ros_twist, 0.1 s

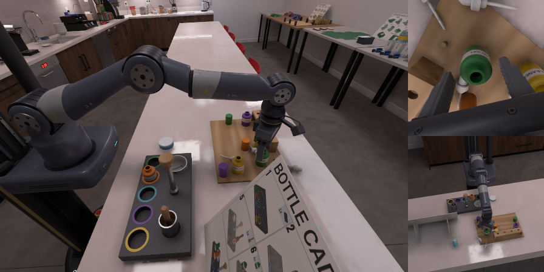R 736 -55 69, -1 0 -100, -62 -79 1, 61. Base. Camera 527 -490 508, 2 77 -63, 100 -6 -4

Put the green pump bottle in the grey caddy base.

twist: {linear: {x: 0.000, y: -0.002, z: -0.061}, angular: {x: 0.00, y: 0.00, z: 0.00}}
gripper: {position: 0.061}
cmd_vel: {linear: {x: 0.000, y: 0.000}, angular: {z: 0.00}}
